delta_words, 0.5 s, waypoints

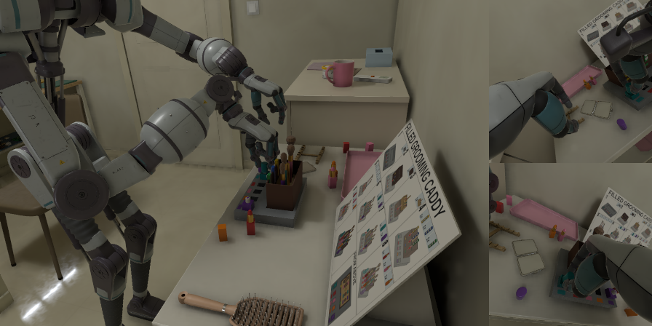R 28 446 913, 6 100 4, 85 -3 -52, 7, tips 22 39 153, 24 76 155, 9 56 79. L 73 374 1094, 20 97 -11, -86 23 46, 18, tips 21 -31 153, 23 -84 154, 9 -54 93. Base. Camera 528, -3 44 90, 100 7 0

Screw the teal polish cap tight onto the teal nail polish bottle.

R right 1 down 1 ccw 26 open 5t500496500i500504500m500500500 L right 0t500501500i499500500m500500500 B500500500
